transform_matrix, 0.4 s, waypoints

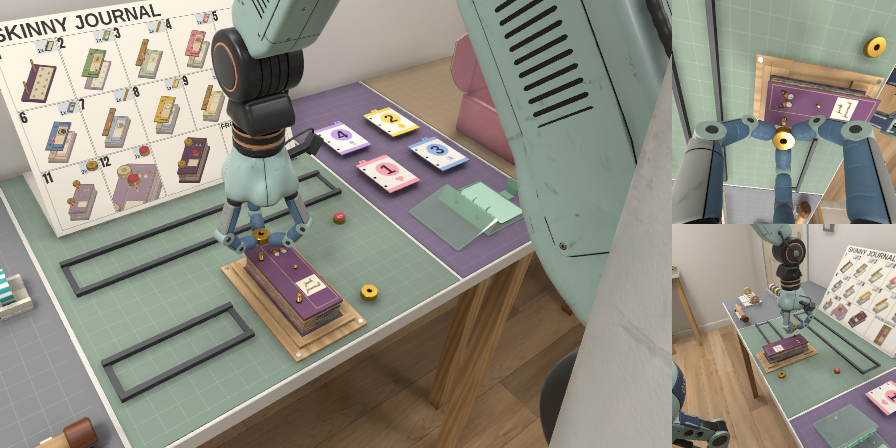R 449 -8 77, 0 -1 -100, -94 34 0, 20, tips 0 -18 132, 16 8 132, -15 8 132. Base. Camera -40 278 582, 59 -50 -64, -59 -80 7
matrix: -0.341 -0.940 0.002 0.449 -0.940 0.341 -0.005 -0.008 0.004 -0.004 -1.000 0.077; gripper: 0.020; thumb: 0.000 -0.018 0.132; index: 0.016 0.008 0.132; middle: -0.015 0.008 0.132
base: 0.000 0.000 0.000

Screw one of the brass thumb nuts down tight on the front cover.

matrix: -0.340 -0.940 0.001 0.449 -0.940 0.340 -0.005 -0.008 0.005 -0.003 -1.000 0.060; gripper: 0.005; thumb: 0.000 -0.017 0.131; index: 0.013 0.007 0.130; middle: -0.011 0.005 0.130
